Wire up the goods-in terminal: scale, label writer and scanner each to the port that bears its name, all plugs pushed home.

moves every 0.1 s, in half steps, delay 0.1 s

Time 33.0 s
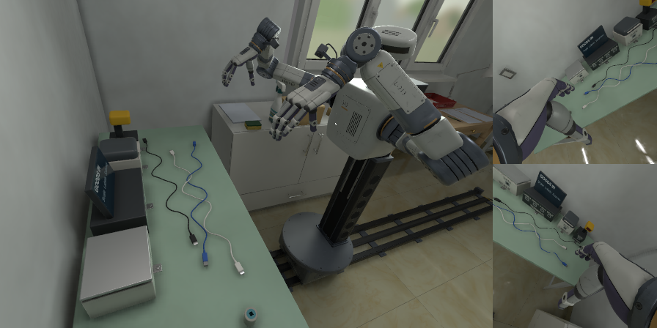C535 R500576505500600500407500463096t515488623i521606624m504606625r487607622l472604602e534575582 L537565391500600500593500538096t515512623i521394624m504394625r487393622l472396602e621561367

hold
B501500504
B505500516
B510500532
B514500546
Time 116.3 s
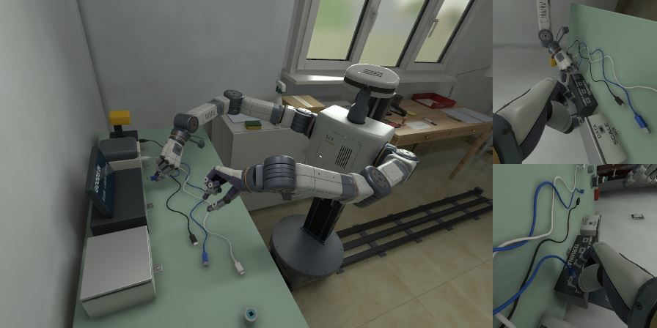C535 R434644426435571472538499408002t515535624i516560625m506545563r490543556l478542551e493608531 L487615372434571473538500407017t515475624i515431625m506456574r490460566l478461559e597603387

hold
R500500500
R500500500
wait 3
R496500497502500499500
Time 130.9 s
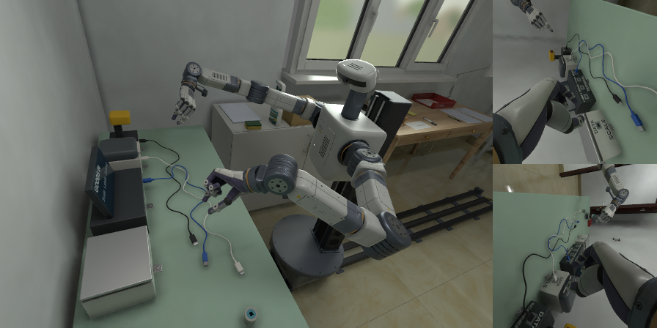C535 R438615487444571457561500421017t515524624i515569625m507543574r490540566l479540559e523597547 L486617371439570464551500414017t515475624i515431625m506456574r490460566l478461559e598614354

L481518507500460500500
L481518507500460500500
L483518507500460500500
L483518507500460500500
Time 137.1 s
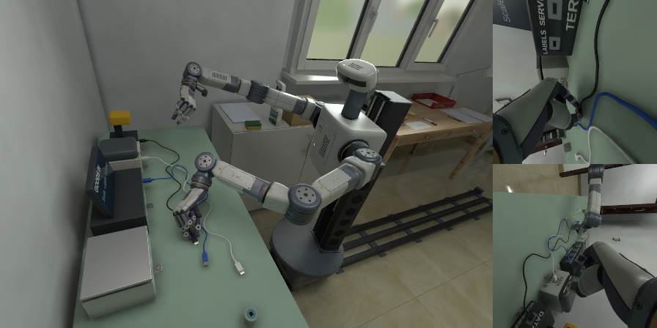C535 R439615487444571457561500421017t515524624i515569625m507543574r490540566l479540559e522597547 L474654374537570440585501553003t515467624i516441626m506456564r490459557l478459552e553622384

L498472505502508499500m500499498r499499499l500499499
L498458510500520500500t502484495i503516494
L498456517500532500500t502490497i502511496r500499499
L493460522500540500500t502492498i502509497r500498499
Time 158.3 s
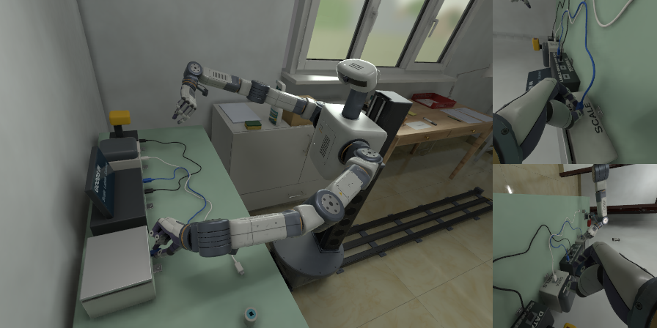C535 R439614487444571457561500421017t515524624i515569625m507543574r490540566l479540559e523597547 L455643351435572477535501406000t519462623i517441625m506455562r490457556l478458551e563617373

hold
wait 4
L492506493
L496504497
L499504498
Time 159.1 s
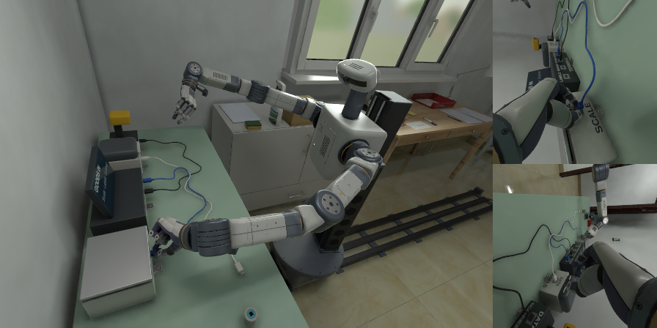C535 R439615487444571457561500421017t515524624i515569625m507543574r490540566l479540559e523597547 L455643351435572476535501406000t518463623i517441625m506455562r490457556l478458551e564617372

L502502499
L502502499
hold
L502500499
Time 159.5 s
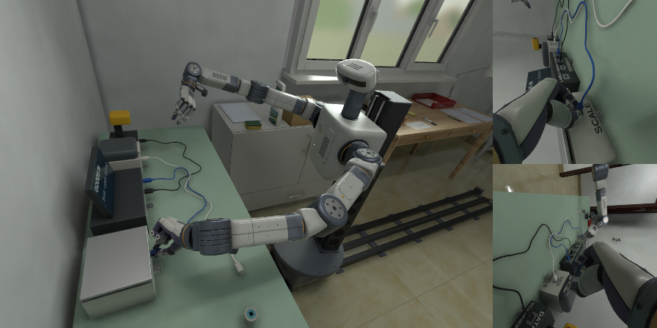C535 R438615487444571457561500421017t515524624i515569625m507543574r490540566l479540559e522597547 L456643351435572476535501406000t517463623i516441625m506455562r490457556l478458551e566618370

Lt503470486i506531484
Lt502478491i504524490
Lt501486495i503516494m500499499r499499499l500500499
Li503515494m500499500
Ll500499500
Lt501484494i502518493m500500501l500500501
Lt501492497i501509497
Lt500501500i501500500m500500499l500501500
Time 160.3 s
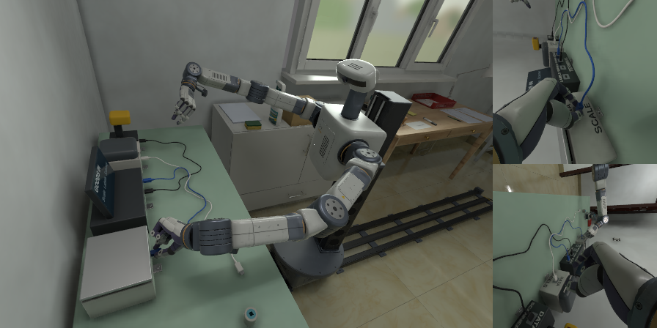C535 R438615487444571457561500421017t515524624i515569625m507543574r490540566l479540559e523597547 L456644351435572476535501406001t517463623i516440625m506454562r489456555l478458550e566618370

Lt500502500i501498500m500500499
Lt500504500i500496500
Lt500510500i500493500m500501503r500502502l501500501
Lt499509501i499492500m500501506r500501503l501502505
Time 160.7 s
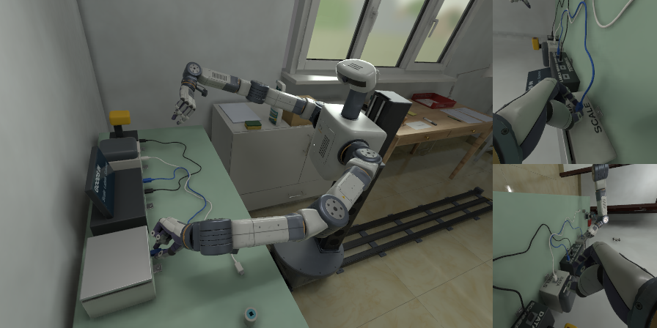C535 R438615487444571457561500421017t515524624i515569625m507543574r490540566l479540559e523597547 L456643351435572476536501407008t517468623i516435625m506455562r489457555l477458550e567618370

L498500501i499496500m500500507r500502504l501501504
Lt499503501m500500506r500502507l501502506
L506492503500498500500t499501500m500500506
L519478506500496500500m500500503r500500504l500500503
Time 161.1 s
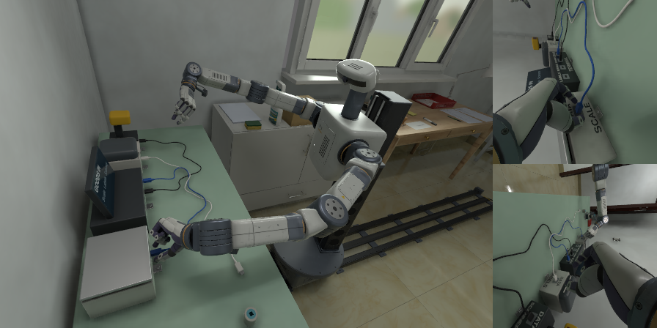C535 R438615487444571457561500421017t515524624i515569625m507543574r490540566l479540559e523597547 L456643351435572476536501407017t516475624i515431625m506456570r490459562l478461557e567618369

L532470506500486500500m500500502r500500502l500500502
L540468508500474500500m500500502r500500502
Re499500498 L544476511500464500500e579486452
L542480512500462500500l501500501
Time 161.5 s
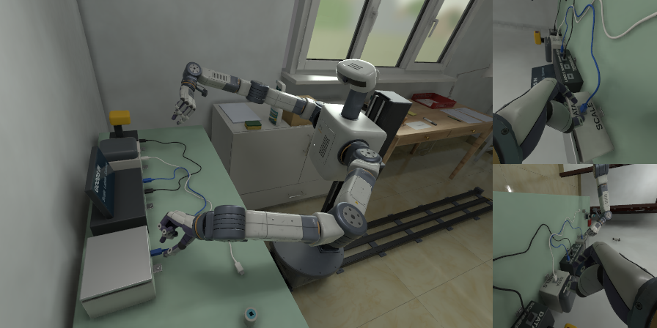C535 R439615487444571457561500421017t515524624i515569625m507543574r490540566l479540559e522597547 L464637352440572465551500414017t516475624i515431625m506456573r490459565l478461559e580617361

L542484512500462500500m500501501r500500501
L539488509500462500500
L538490507500460500500
L539492507500460500500
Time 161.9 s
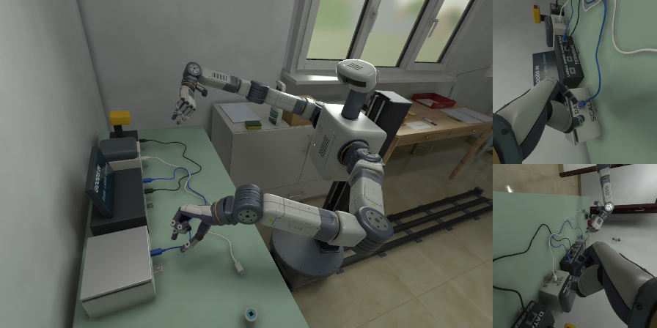C535 R438615487444571457561500421017t515524624i515569625m507543574r490540566l479540559e522597547 L472635353452572450572500431016t516475624i515431625m506457574r490459566l479461559e591614356

L537492506500462500500
L536496504502460499500
L535496502502460499500
L535498502500460500500
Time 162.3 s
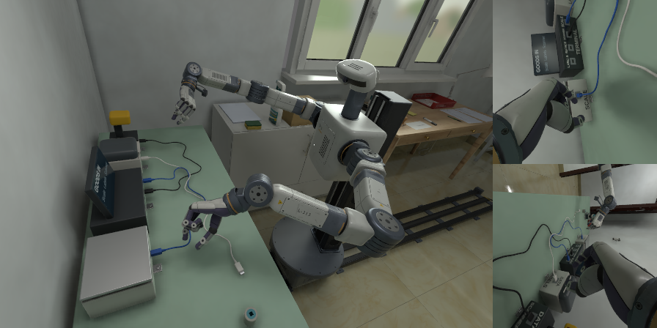C535 R438615487444571457561500421017t515524624i515569625m507543574r490540566l479540559e522597547 L480633354467572439588500453016t515475624i515431625m506457574r490459566l479461559e595613355

L535498502500460500500
L535500502500460500500e496490502
L535500502500460500500
L534500500500460500500
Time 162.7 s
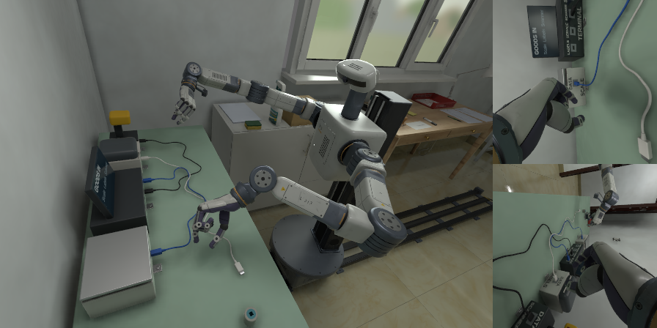C535 R438615487444571457561500421017t515524624i515569625m507543574r490540566l479540559e523597547 L488633354485572432598500479016t515475624i515431625m506457574r490459566l479461559e595612355

L534502500500460500500
L536504499499460498500
L536508499499460498500
L536508499499462498500
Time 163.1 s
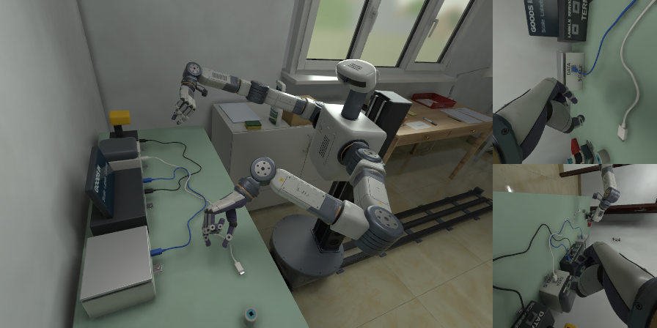C535 R438615487444571457561500421017t515524624i515569625m507543574r490540566l479540559e523597547 L496634354505571430600500507016t515475624i515431625m506457574r490459566l479461559e593612356

L538510499499462498500
L538512496499460498500
L538518496499460498500
L536524495498460501500
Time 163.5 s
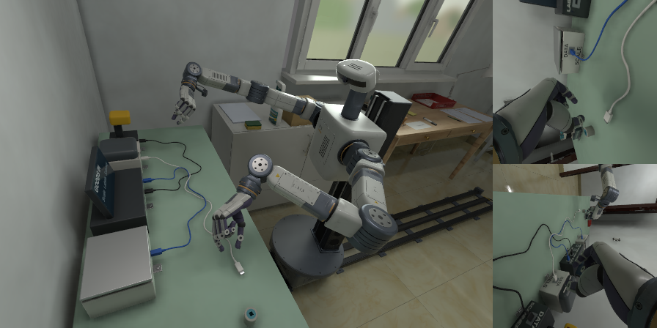C535 R438615487444571457561500421017t515524624i515569625m507543574r490540566l479540559e523597547 L505636353524571434594500533016t515475624i515431625m506457574r490459566l479461559e590612357

L531530495500466500500
L521534496499476498500e488506504
Re500500500 L510528497499486498500e493500504
L504518498
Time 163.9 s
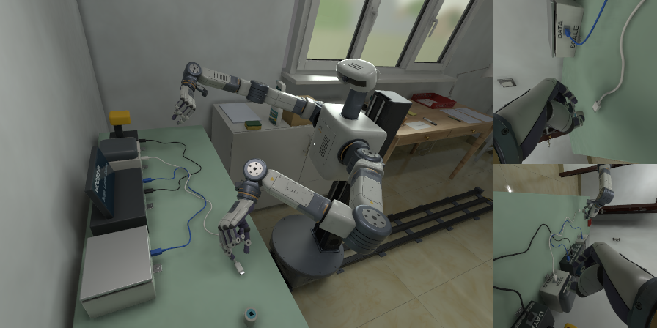C535 R438615487444571457561500421017t515524624i515569625m507543574r490540566l479540559e522597547 L510642353536571439586500550016t515475624i515431625m506457574r490459566l479461559e588613357

L500506500500498500500
hold
L500498500
hold
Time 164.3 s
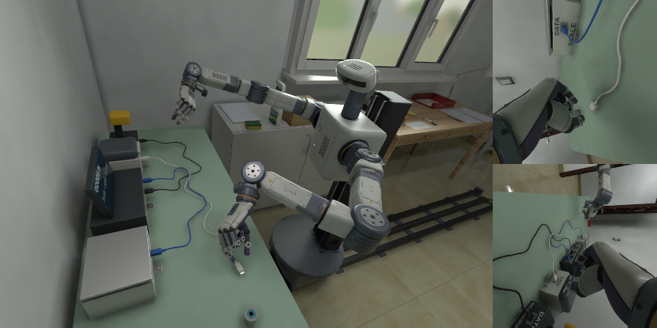C535 R438615487444571457561500421017t515524624i515569625m507543574r490540566l479540559e523597547 L510643353536571439586500551016t515475624i515431625m506457574r490459566l479461559e588613357

hold
hold
L499520498
L500538496
L500548496
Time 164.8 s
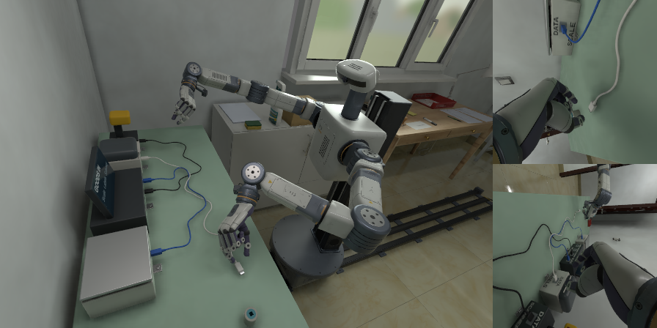C535 R438615487444571457561500421017t515524624i515569625m507543574r490540566l479540559e523597547 L510647352536571439586500551016t515475624i515431625m506457574r490459566l479461559e588615357

L501544497
L500534500
L500524500
L500512500
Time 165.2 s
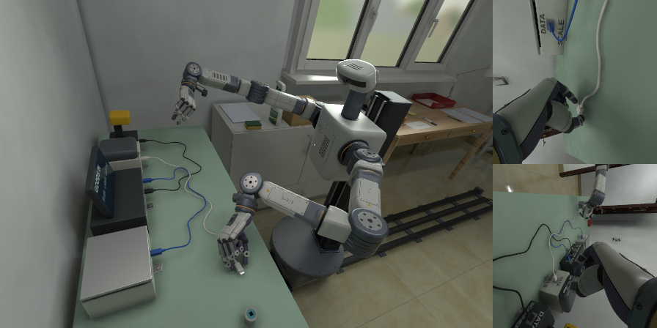C535 R438615487444571457561500421017t515524624i515569625m507543574r490540566l479540559e523597547 L510654352536570439586500551016t515475624i515431625m506457574r490459566l479461559e588617357

L500506500
L500506500502498499500
Lt501501500
L500504500502500499500i500501500
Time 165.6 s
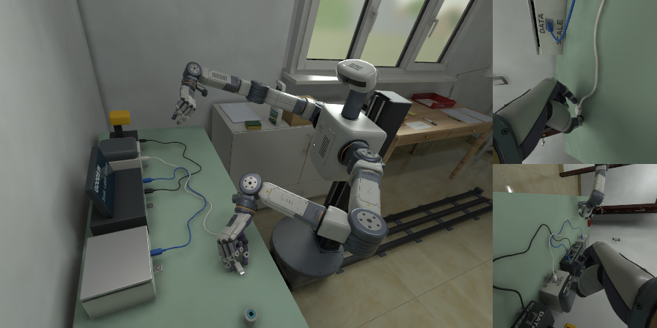C535 R439615487444571457561500421017t515524624i515569625m507543574r490540566l479540559e523597547 L510654352537571439586500552016t514475624i515431625m506457574r490459566l479461559e588617357

Lt501501501
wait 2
Lt502501500
Lt501494500i500505500
hold
Li501505500
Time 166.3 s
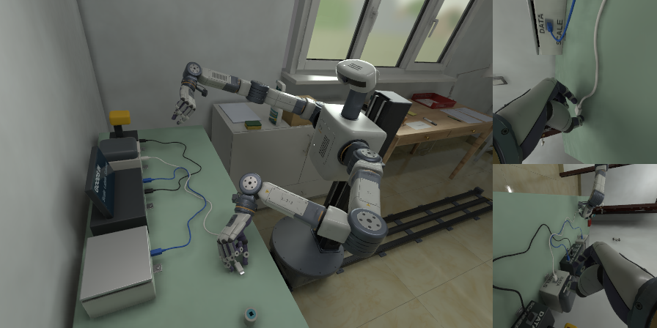C535 R439615487444571457561500421017t515524624i515569625m507543574r490540566l479540559e523597547 L510654352536571439586500551014t514473625i514432626m506457574r490459566l479461559e588617357

Lt501495500i501507500
Lt501495500
Lt501495500i501507500
L502506499t500495499i501509499
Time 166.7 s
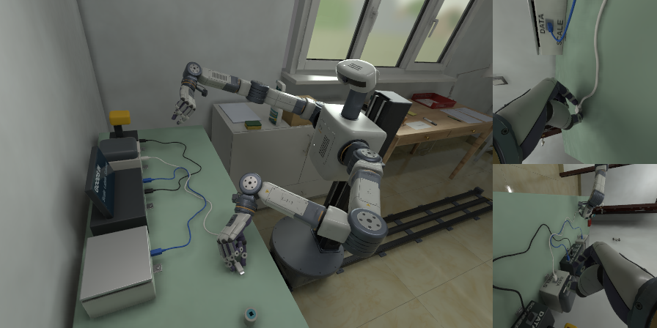C535 R439615487444571457561500421017t515524624i515569625m507543574r490540566l479540559e523597547 L510654352536571439586500551006t514467625i515435626m506457574r490459566l479461559e588617357

Lt500494500i501509499
Lt501498499i501506498
Lt501492497i502512496m500500499r500500499l500500499
Lt502485494i503519493m500500497r500500497l500500497
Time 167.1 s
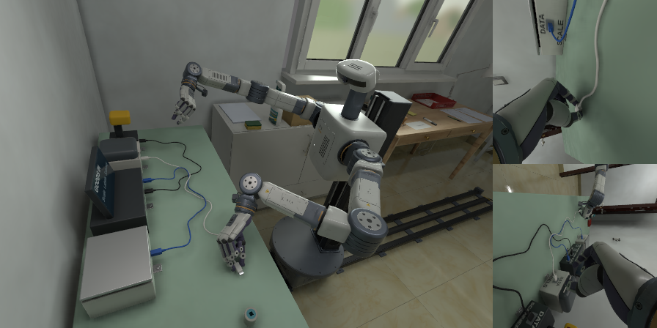C535 R439615487444571457561500421017t515524624i515569625m507543574r490540566l479540559e523597547 L510654352536571439586500551003t515465625i515437627m506457574r490459566l479461559e588617357

Lt502481493i504522492l501500497
Lm500500497r500500497
Lm500500497r500500497l501499498
Lm500500497l501499498
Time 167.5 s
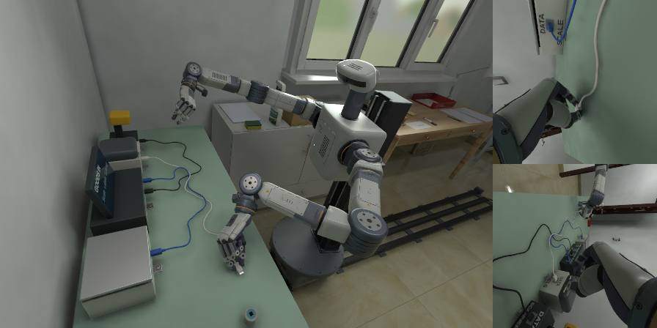C535 R439615487444571457561500421017t515524624i515569625m507543574r490540566l479540559e523597547 L510654352536571439586501551001t515464624i515438626m507457571r490459562l479461556e588617357

Lm500500497r500500497l500500498
Lm500500497l500500498
Lm500500497r500499497l500500498
hold
Lm500500497r500499498l500499498
hold
L502504499m500499498r500499498
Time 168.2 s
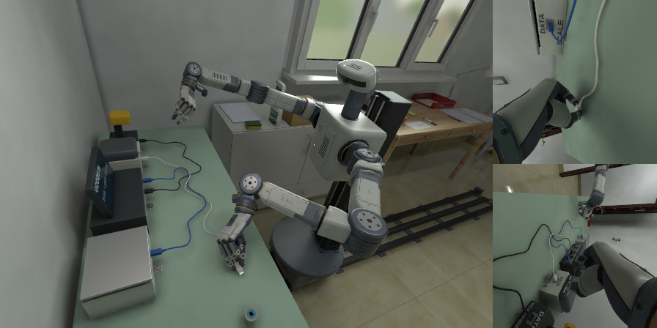C535 R439615487444571457561500421017t515524624i515569625m507543574r490540566l479540559e523597547 L510654352536571439586501551001t515464624i515438626m507456564r490458557l478459552e588617357

L498490501502502499500
L496474505502506499500
L490458512500518500500t502485495i502518494m500499499r500499499l500499499
L485450519500532500500t502490497i501512496
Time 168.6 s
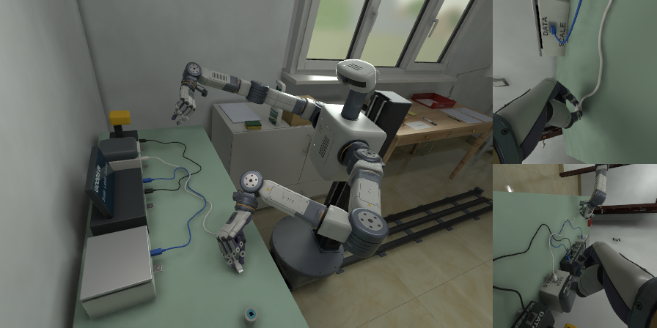C535 R438615487444571457561500421017t515524624i515569625m507543574r490540566l479540559e523597547 L509650353533571438588500547002t515464624i516439626m507455563r490458556l478459551e589616357

L479452524500540500500t502492498i501511497
L474462525500540500500
L469472527500540500500t501491497e513488495
L469476527500540500500i502510497e512490496
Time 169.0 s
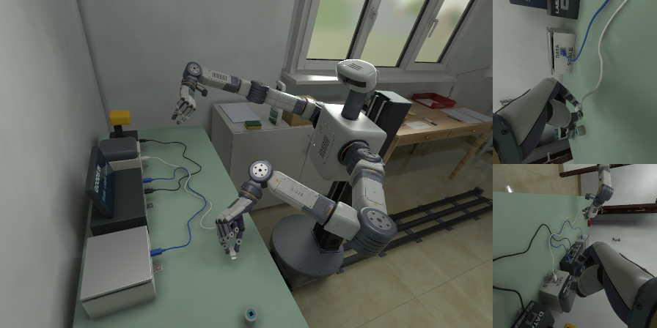C535 R438615486444571457561500421017t515524624i515569625m507543574r490540566l479540559e523597547 L503641358515571431598500520004t516465625i515439626m507455562r490457556l478458550e592614356

L471480526501540502500e512494496
L471482526501540502500e512498496
L471486526500540500500e510498497
L470488525500540500500e508500498
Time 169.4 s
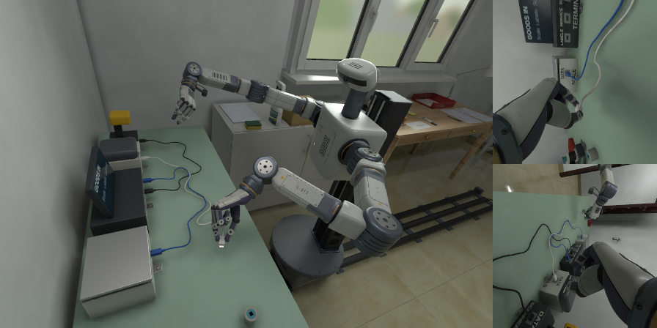C535 R438615487444571457561500421017t515524624i515569625m507543574r490540566l479540559e522597548 L496637363495571430600500492003t516465624i516439626m507455562r490457556l478458550e594613355

L467490524501540502500e508500498
L469492523501540502500t500489497i501511497e508500498
L470492525501540502500t501488496i502513496e508496498
L469494523500540500500t501486495i502515495
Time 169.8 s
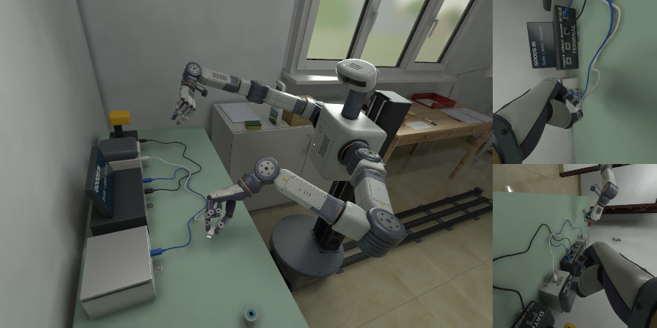C535 R439615487444571457561500421017t515524624i515569625m507543574r490540566l479540559e523597547 L489636368475571434594500465003t515465624i516439626m507455562r490457556l478458550e596612355

L466494522500540500500t502484495i503517494
L466496522501540502500t502483494i503519493
L466498522503540501500t502481493i503520492
L464500521500540500500
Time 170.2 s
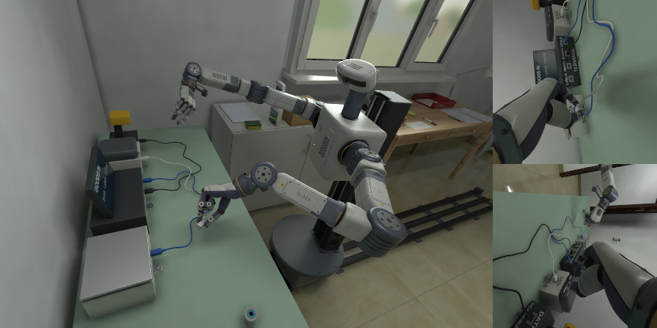C535 R438615487444571457561500421017t515524624i515569625m507543574r490540566l479540559e522597547 L482635373458571444580500441003t515465624i517439626m507455562r490457556l478458550e595612355

L462500522500540500500
L461502520500540500500t503481493
L459504521501540502500
L456506520501540502500
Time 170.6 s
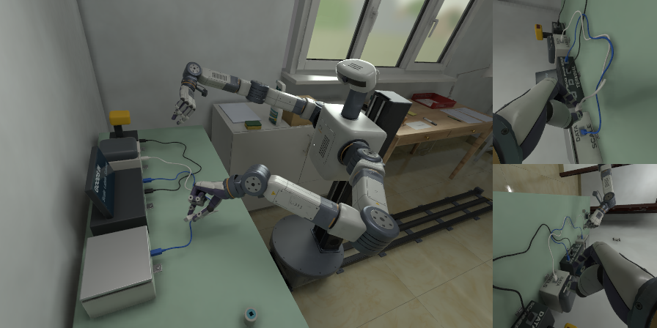C535 R438615487444571457561500421017t515524624i515569625m507543574r490540566l479540559e523597547 L473635378444571458561500421003t515465624i516440626m507455562r490457556l478458550e590613356

L453508522500540500500
L448510522500538500500
L438516523500526500500
L431524522498512501500e433508535
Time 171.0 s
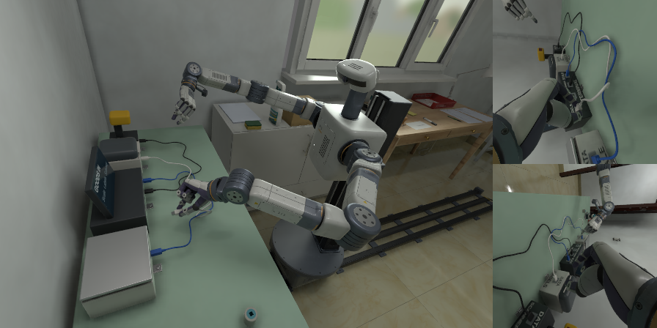C535 R438615487444571457561500421017t515524624i515569625m507543574r490540566l479540559e522597547 L462637383435571473540501408003t515465624i516440626m507455562r490457556l478458550e579616361

L435528518t503484494i503516494e438504537
L446528508t503482494i503518493e451506532
L464524501t503481493i503519493
L478518498t502486495i501514495
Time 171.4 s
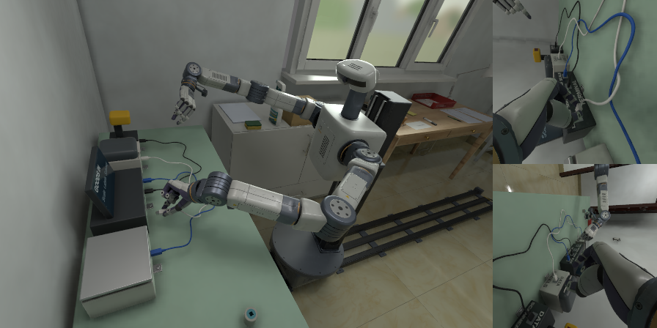C535 R438615487444571457561500421017t515524624i515569625m507543574r490540566l479540559e523597547 L451643385435571473538500408003t515465624i516440626m507455562r490457556l478458550e569617368

L489508497t502491497i501509497
hold
hold
Li501510497
hold
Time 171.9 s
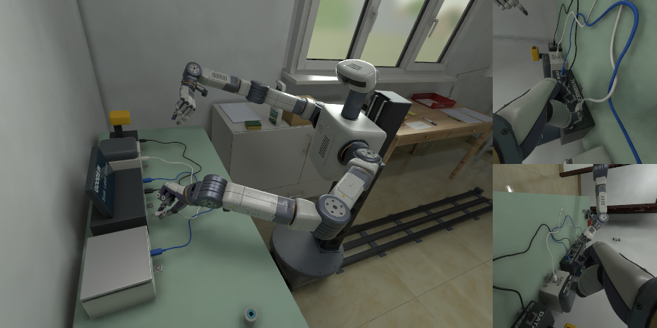C535 R438615487444571457561500421017t515524624i515569625m507543574r490540566l479540559e523597547 L449644385435571473538500408003t516465624i516439626m507455562r490457556l478458550e568618369

hold
L490498494502500499500
L482498491
L483500493
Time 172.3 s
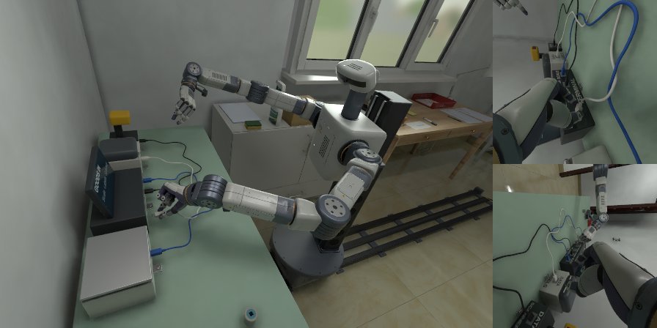C535 R439615487444571457561500421017t515524624i515569625m507543574r490540566l479540559e523597547 L448644384435571473539501408004t516465624i515439626m507455562r490457556l478458550e566618370

L489502497
L494500497
L494500497
L491500496
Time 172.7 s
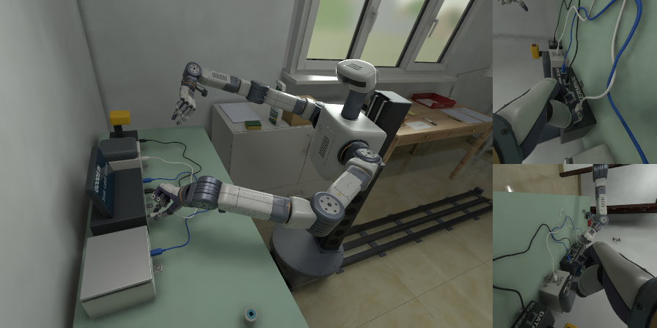C535 R438615487444571457561500421017t515524624i515569625m507543574r490540566l479540559e523597547 L446644383435571474538501408004t516465624i515439626m507455562r490457556l478458550e564618372

L490502494t500490497
L492502493i502511497
Lt498488496i502513496
Lt498486496i502515495
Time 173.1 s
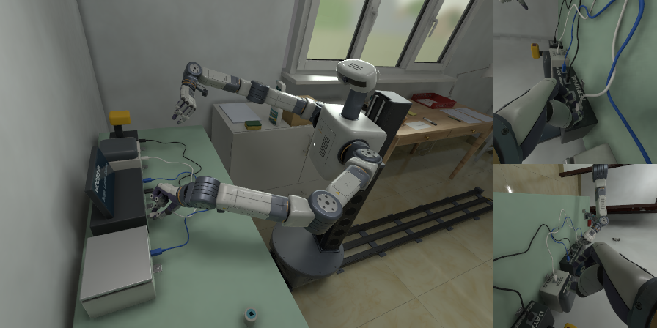C535 R439615487444571457561500421017t515524624i515569625m507543574r490540566l479540559e523597547 L445643383435571474538501408003t518465624i516439626m507455562r490457556l478458550e563618373

Lt498485495i502517494
Lt498484494i503519493
Lt499482493i504521492
Lt498482493
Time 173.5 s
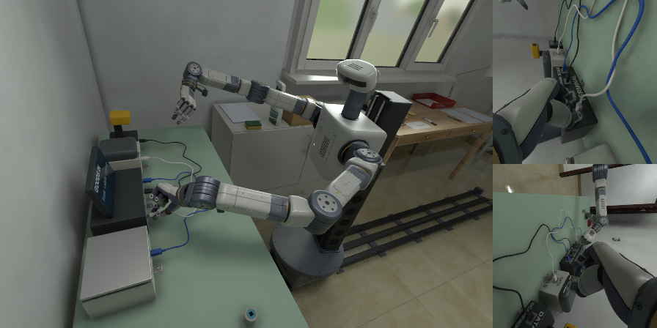C535 R439615487444571457561500421017t515524624i515569625m507543574r490540566l479540559e523597547 L445643383435571474538501408002t517464624i515439626m507455562r490457556l478458550e563618373

L495504494
Lt498483494
hold
Lt501473488i504530486m500500501r500500501l501500501
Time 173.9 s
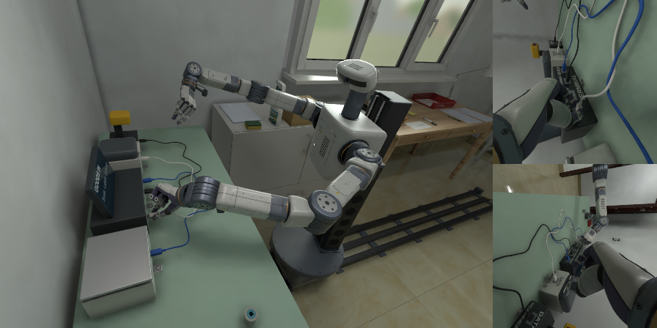C535 R439615487444571457561500421017t515524624i515569625m507543574r490540566l479540559e523597547 L445644383435571474538501408002t516464624i517439626m507455562r490457556l478458550e563618373

L497504495t502466483i505537481
L496504493t503465482i506537480
L495504491r499500500
L492504488
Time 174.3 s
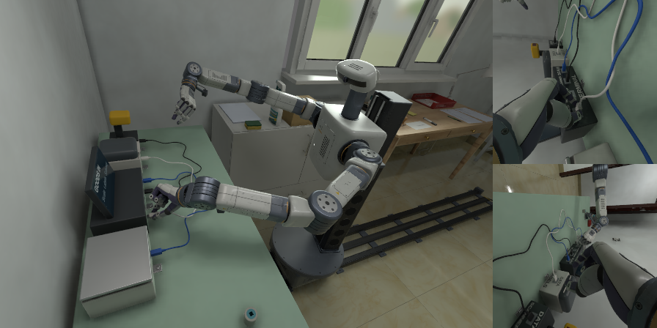C535 R439615487444571457561500421017t515524624i515569625m507543574r490540566l479540559e523597547 L445644383435571474538501408001t516463624i516439626m507455563r490457557l479458551e563618373

L488506486
L485506485
L483508484
L482508482
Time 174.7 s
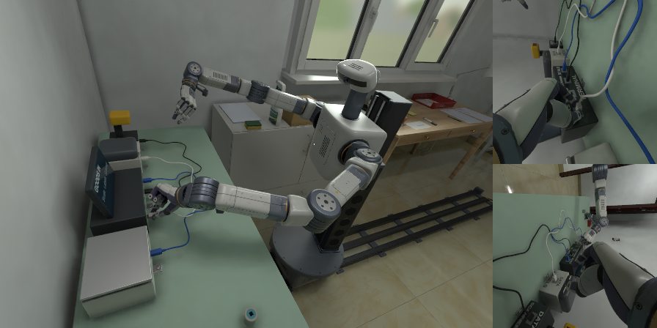C535 R439614487444571457561500421017t515524624i515569625m507543574r490540566l479540559e523597547 L444643382435571474538501407001t517463624i516439626m507455563r489457557l478458551e562618374

L482508482
L482510482
L484512481
hold
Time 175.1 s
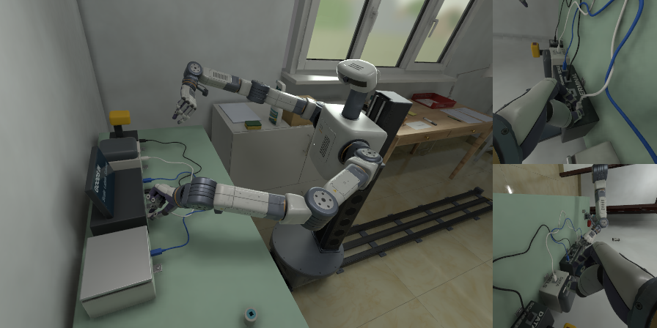C535 R439614487444571457561500421017t515524624i515569625m507543574r490540566l479540559e523597547 L443644382435572475537501407001t518463624i516439626m507455563r489457557l478458551e560618376

hold
hold
L488506486
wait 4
L493506490
